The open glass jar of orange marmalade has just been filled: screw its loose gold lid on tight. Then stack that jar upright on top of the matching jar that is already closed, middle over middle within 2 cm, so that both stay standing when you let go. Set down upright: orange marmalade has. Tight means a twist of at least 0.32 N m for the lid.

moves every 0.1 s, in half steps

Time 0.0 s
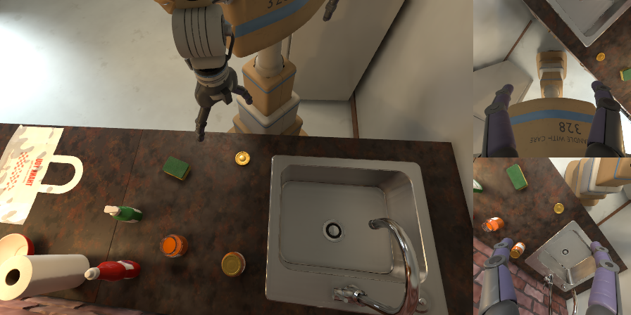C567 R480617328500600500578500562126t500426646i500574647e433537358 L555596390500600500422500437126t500575646i500426647e573528449

R500496504t500501500i500499500 L500498504
R497502499497498499500t500505500i500495500
R494512492496496495500
R488530481492490490500t500504500i500496500
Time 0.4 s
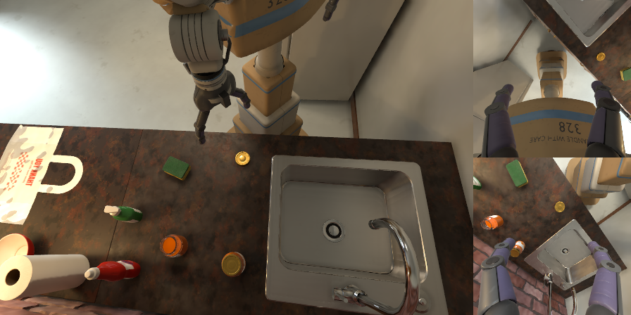C567 R479619326503600498577499564122t500430646i500569647e432538357 L555596390500600500422500437126t500575646i500426647e572528448

R478548468487484484500t500503500
R470564458483480479500t500508502i500487503
R467576453478478474500t500502500i500498500 L500498504
R472582458477480475500t500508502i500485502e417618498
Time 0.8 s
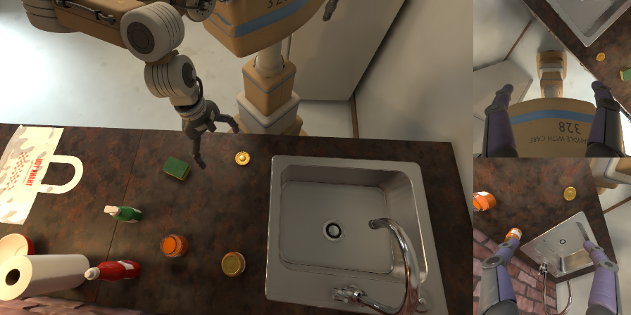C567 R473635315521597487565496575110t500436647i500562648e416556355 L555596390500600500422500437126t500575646i500426647e572528448

R478576468476486480500t500497499i500503499e436598512
R486570478478490483500t500497499i500505498e455556523
R492582486477496481500e470528528
R494598490476504480500e474516526
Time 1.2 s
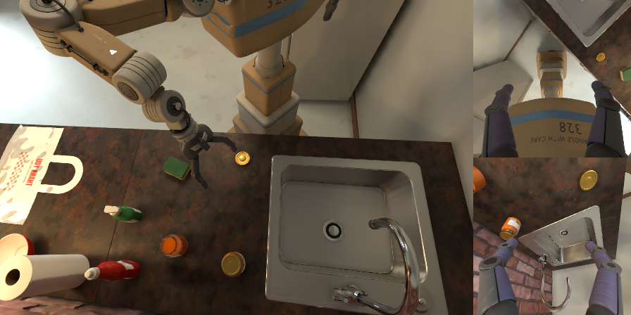C567 R471653310536590474560499580115t500434646i500565647e405570359 L555595390500600500422500437126t500575646i500426647e573528449

R498602501479518481500
R504602514482530484500
R512600528486540488500
R517596536491548493500
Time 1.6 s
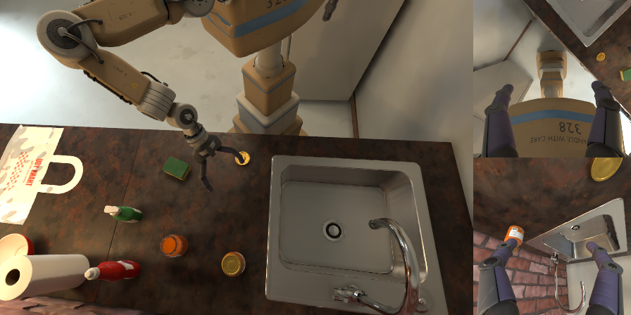C567 R472676312536582456577500563116t500433646i500566646e405579357 L555595390500600500422500437126t500575646i500426647e573528448

R523590545496552495500
R525580550499552498500
R528572562502554499500
R528558573503552501500
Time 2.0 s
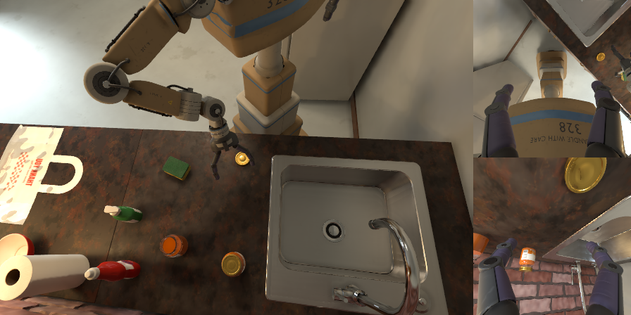C567 R477691321521582446594499534116t500433646i500566646e411602349 L555596390500600500422500437126t500575646i500426647e573528448

R528536566503538501500e537606506
R517516547501524502500e510588535
R504506531501516502500e494570548
R501504528501516502500e497558545
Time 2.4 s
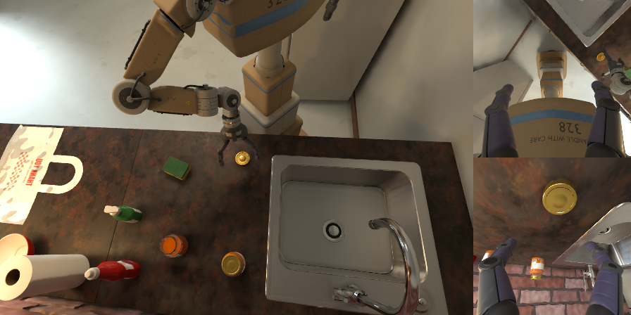C567 R481697333507583445599499511116t500433646i500566646e415622355 L555595390500600500422500437126t500575646i500426647e573528448

R503504527500516500500e505546533
R505504528500514500500e513538521
R510502530501514502500e517534515
R514502548503522501500e526548522
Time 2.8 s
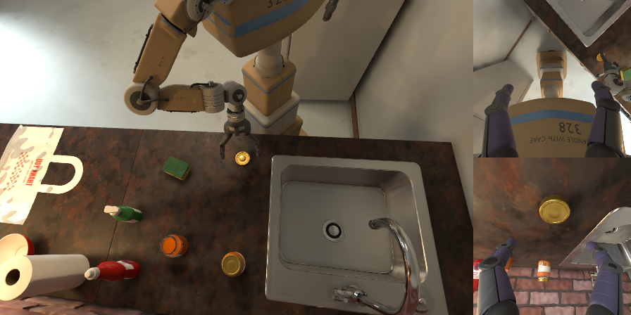C567 R482698338501584445600499501116t500433646i500566646e417631360 L555596390500600500422500437126t500575646i500426647e572528448

R516504569503532501500
R513502564503528501500
R509500542503520501500
R505500522
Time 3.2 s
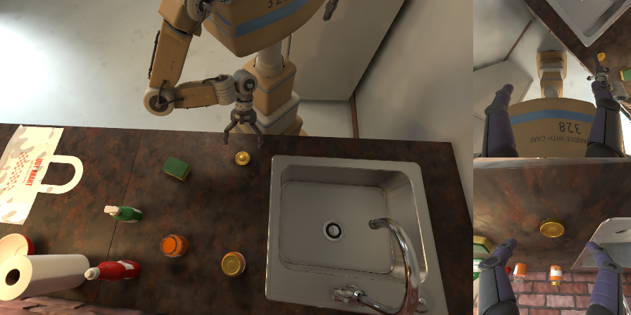C567 R484699350490585448598500481116t500433646i500566646e425642366 L555595390500600500422500437126t500575646i500426647e572528448

R502500510
hold
hold
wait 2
R500496504
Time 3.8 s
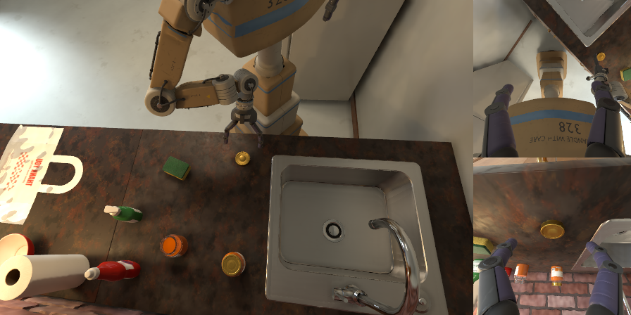C567 R484700351490585448598500481116t500433646i500566646e425643367 L555596390500600500422500437126t500575646i500426647e572528448

R500494506
hold
hold
R501506497t500503500i500497500
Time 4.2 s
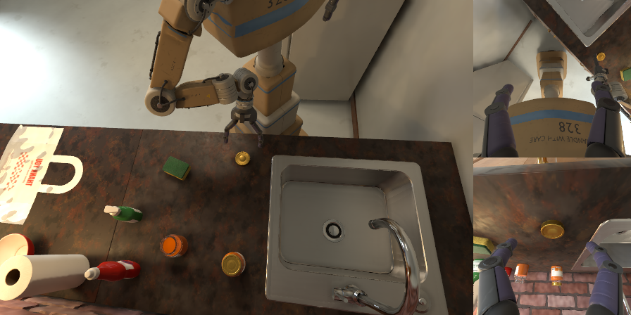C567 R484699351490585448598500481116t500433646i500566646e425643367 L555596390500600500422500437126t500575646i500426647e572528448

R500518489t500513500i500487500
R499534481
R496546474i500488500
R497548471t500504500i500488500
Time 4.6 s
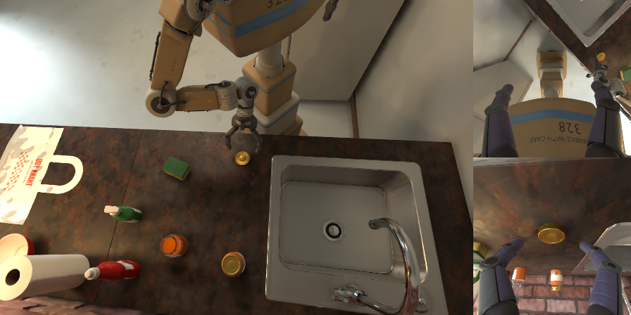C567 R484707346489585448598500480091t500445646i500554646e426642365 L555596390500600500422500437126t500575646i500426647e572528448

R496542476t500503500i500487500
R498528484t500505500i500488500
R500514494t500508500i500488500
R500504500t500509500i500488500
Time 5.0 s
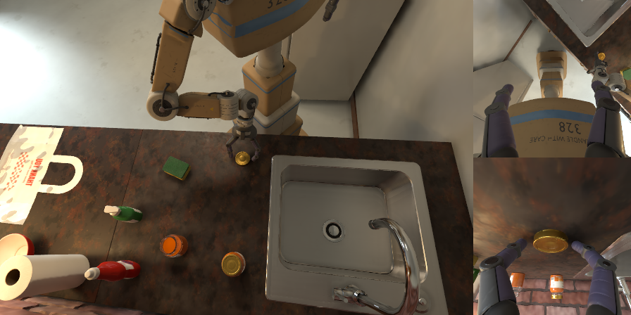C567 R483714342489585448598500481071t500451646i500539646e428641361 L555596390500600500422500437126t500575646i500426647e572528448

Rt500509500i500490500
Rt500508500i500495500
Rt500511500i500496500
Rt500504499i500491498
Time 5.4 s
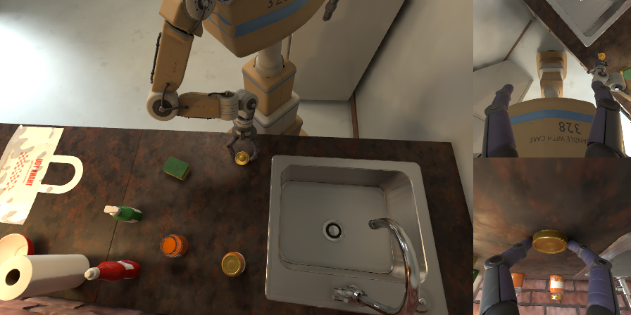C567 R483714342490585448598500481057t500459647i500533647e428641361 L555596390500600500422500437126t500575646i500426647e572528448

Rt500509498i500481495
Rt500514497i500472492
R501490502t500516497i500475493
R498480501t500518497i500475493
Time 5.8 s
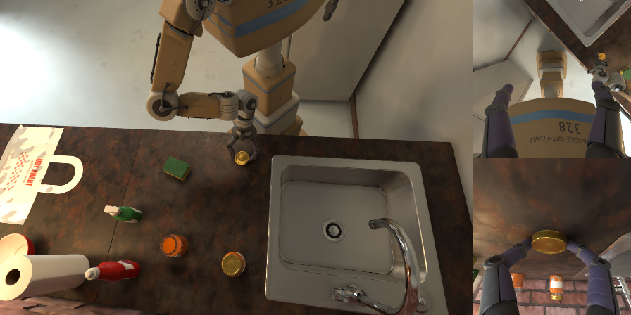C567 R483714342490585448598500481054t500459646i500530646e428641361 L555596390500600500422500437126t500575646i500426647e572528448

R492470492
R483462479
R471456462
R461454449499498498500
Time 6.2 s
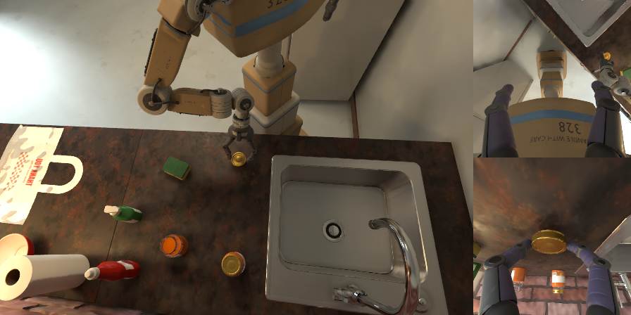C567 R480706337490585449598500480054t500460646i500530646e420640367 L555596390500600500422500437126t500575646i500426647e572528448

R456454436497496499500
R452452427497494499500
R449452424496496500500
R440454423494498502500
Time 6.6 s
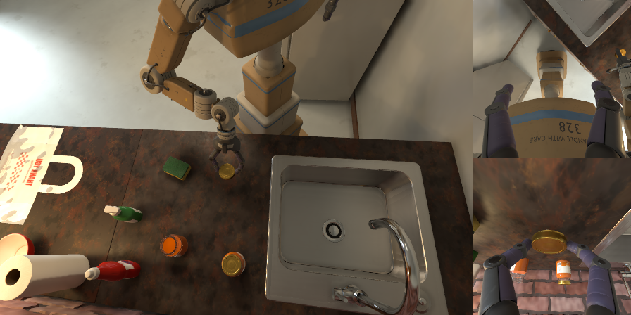C567 R469697322492586449599499484054t500460646i500530646e421650395 L555596390500600500422500437126t500575646i500426647e572528448

R441454421
R443456424497498503500
R443458426499496503500
R443458426
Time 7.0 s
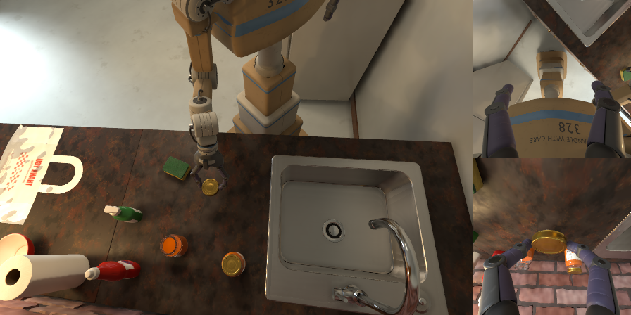C567 R457690307492585448599500486054t500460646i500530646e457663398 L555596390500600500422500437126t500575646i500426647e572528448

R443462426498498501500
R442466422498496501500
R444476422
R445482419498498501500
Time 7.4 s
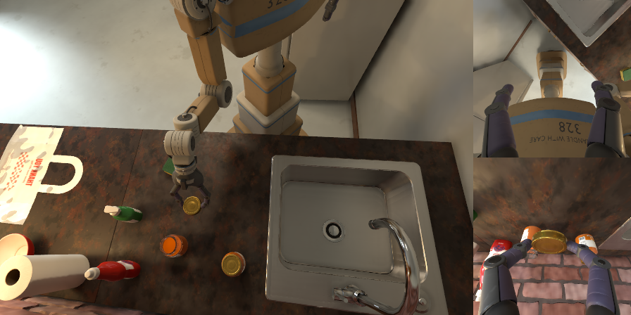C567 R443684288494585448599500489054t500460646i500530646e464660378 L555596390500600500422500437126t500575646i500426647e572528448

R443488415498496501500
R444492417498496501500
R446494423498496501500
R455496432
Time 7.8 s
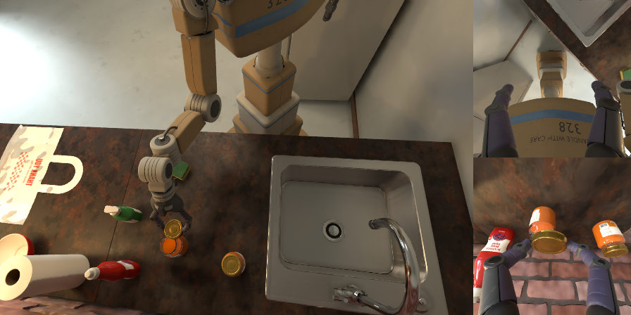C567 R429684270496585448600500492054t500460646i500530646e455652361 L555596390500600500422500437126t500575646i500426647e572528449

R465498447497498499500
R476502462
R490502480498498501500
R500502494
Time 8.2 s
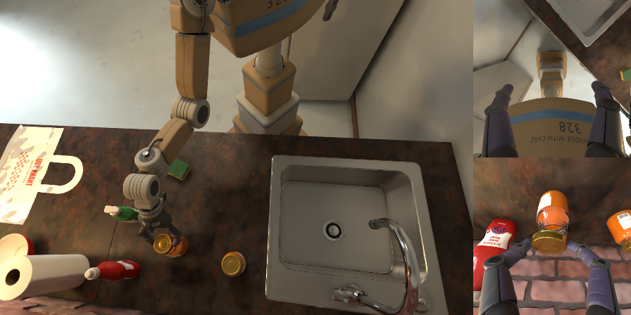C567 R423685261497585448600500493054t500460646i500530646e449645355 L555595390500600500422500437126t500575646i500426647e573528449

R502500499
hold
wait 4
R502494504
hold
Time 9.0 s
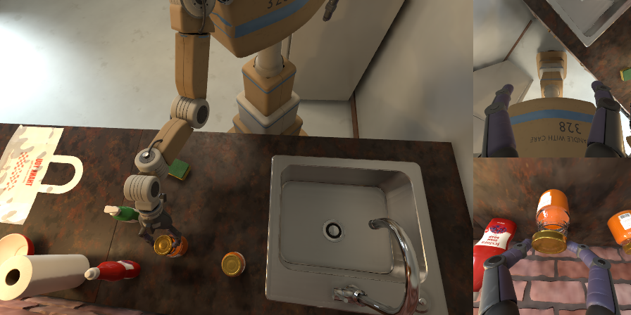C567 R423686261496585448600500493054t500460646i500530646e449645354 L555595390500600500422500437126t500575646i500426647e573528449

hold
R503498503498500501500
R506500504
R507504506499500503500
R507508506500500504500
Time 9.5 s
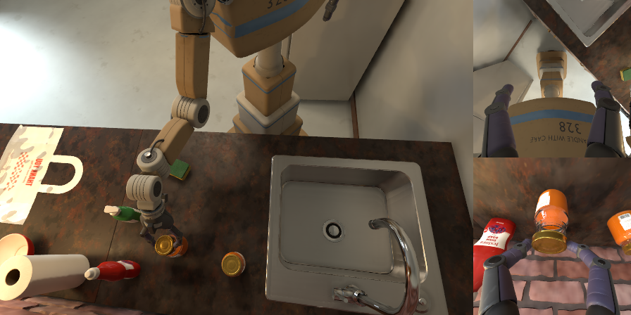C567 R424686261496585447600500493054t500460646i500530646e449646355 L555595390500600500422500437126t500575646i500426647e573528449

R505510507
R504512505499500503500
R503510503
R502506504
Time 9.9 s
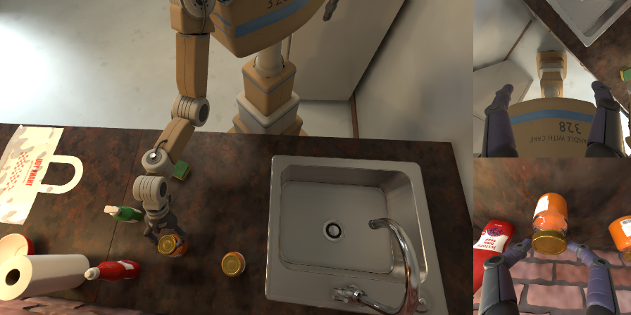C567 R425690261494584447600503493054t500460646i500530646e448647357 L555595390500600500422500437126t500575646i500426647e573528449

R500504504
hold
R502498504
hold
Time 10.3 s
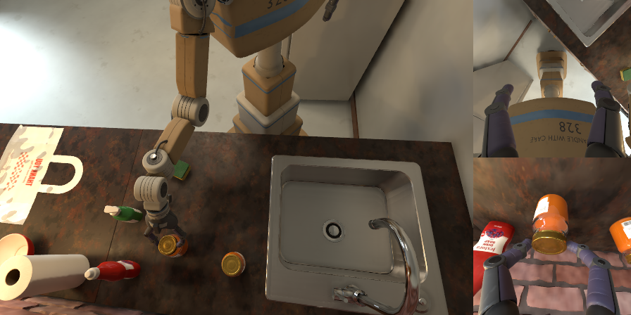C567 R425691261494584447600503493054t500460646i500530646e448647357 L555596390500600500422500437126t500575646i500426647e573528449

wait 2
Rt500509499i500487498
Rt500499500i500499500
R500494504497500499500t500498500i500502500
R498496505493500499500t500496500i500504500
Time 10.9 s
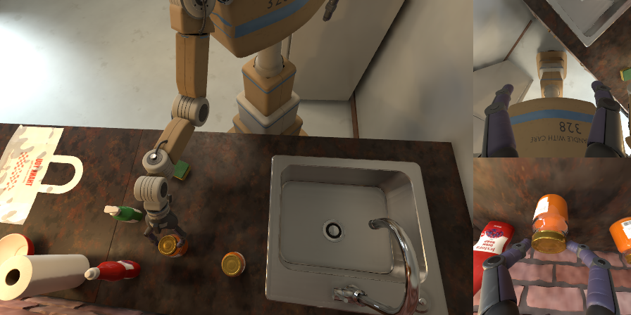C567 R425691261494584446600503493058t500457646i500532646e448647357 L555595390500600500422500437126t500575646i500426647e573528449

R498498505484500498500t500491500i500515500
R496502506478500498500t500488500i500519500
R494508507471500499500t500495500i500514500
R496514506468500500500t500501500i500506500
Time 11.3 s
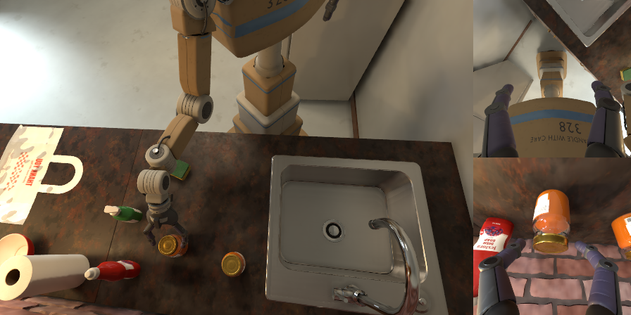C567 R424692261495575434600500493084t500447646i500548647e451652363 L555595390500600500422500437126t500575646i500426647e573528449

R499520507468500500500
R500524506466500501500
R500526506467500503500
R500526506467500503500
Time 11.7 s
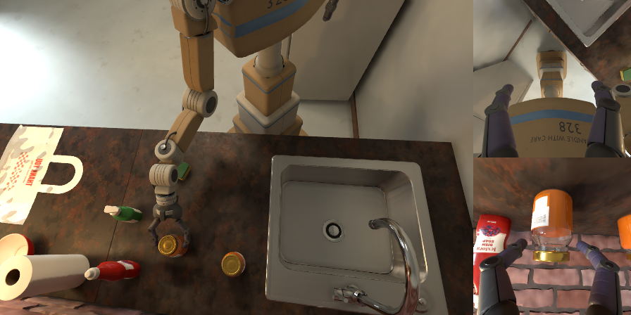C567 R424697261494557418600500493082t500450646i500549647e453656371 L555595390500600500422500437126t500575646i500426647e572528449

R500524506468500502500
R500518506475500502500
R500510504481500501500
R500506504487500501500
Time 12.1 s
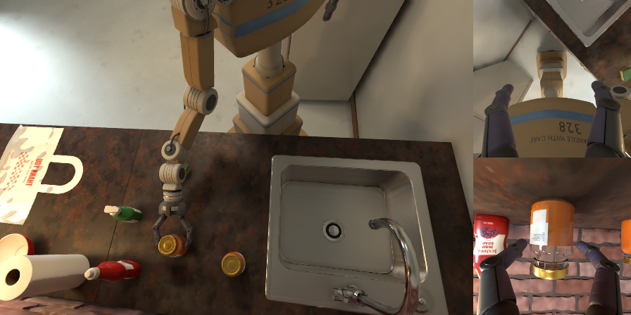C567 R424702262494540408600500493082t500450646i500549647e452657374 L555595390500600500422500437126t500575646i500426647e572528448

hold
hold
hold
hold
R501496502t500513500i500488500
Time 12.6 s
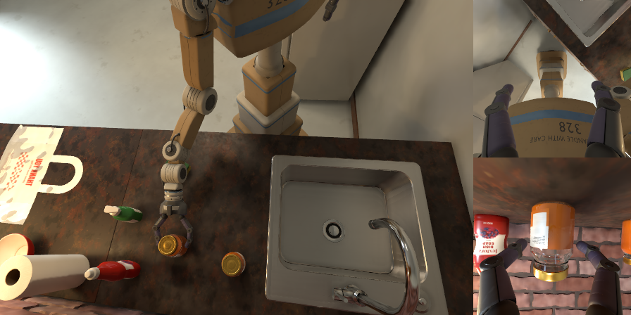C567 R424702262494538408600500493082t500450646i500549647e452657374 L555596390500600500422500437126t500575646i500426647e572528448

R500496500
R500496500t500511500i500488500
Rt500503499i500493499
Rt500516497i500474495
Rt500529493i500458487
